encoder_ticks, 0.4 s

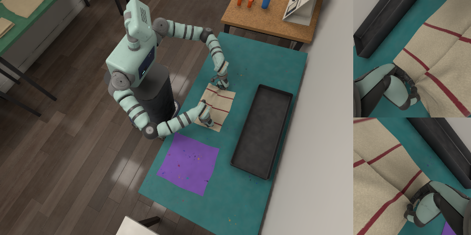R joints 77 45 -56 86 98 -105 84, 580 -142 7, -42 -1 -91, 91 2 -42, 0, tips 15 32 91, 16 42 91, 6 38 53. L joints 75 45 -53 90 98 -109 91, 567 136 6, -42 -1 -91, -91 -2 42, 0, tips 15 -31 91, 16 -42 92, 6 -38 53. Torso joints 156. Base. Camera 733 -574 1117, -27 33 -91, 89 45 -10
2924,2565,1416,3024,3168,853,3007,0,15,32,91,16,42,91,6,38,53,2897,2560,1445,3071,3162,805,3089,0,15,-31,91,16,-42,92,6,-38,53,156,0,0,2048

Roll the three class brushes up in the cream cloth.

2915,2566,1424,3044,3102,888,2995,1,15,26,90,15,53,91,6,38,58,2888,2561,1451,3090,3095,835,3096,2,15,-25,90,15,-53,91,6,-38,58,156,0,0,2048
